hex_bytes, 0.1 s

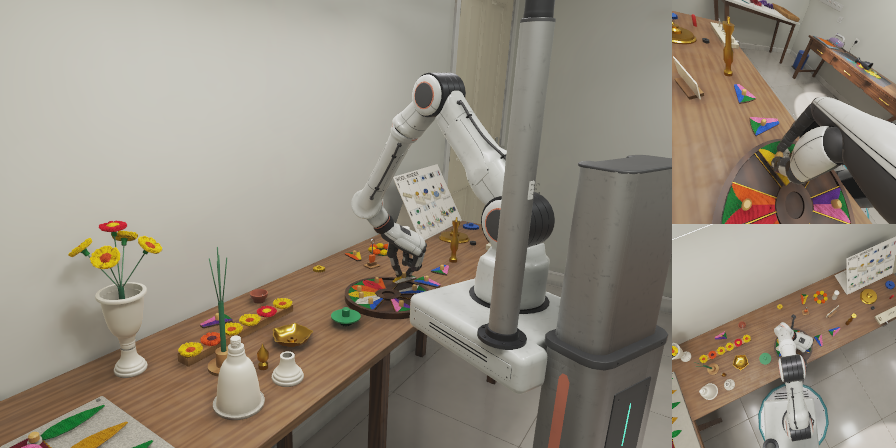R 231 613 1519, 0 98 22, 100 0 0, 3, tips 22 47 177, 23 79 179, 9 63 92, -14 59 82, -31 58 75. Base. Camera 681, 0 29 96, 100 -1 0

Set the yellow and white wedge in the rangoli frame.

7F880D83D800800800FFF800800800800800800800800800800800800800800800800800800
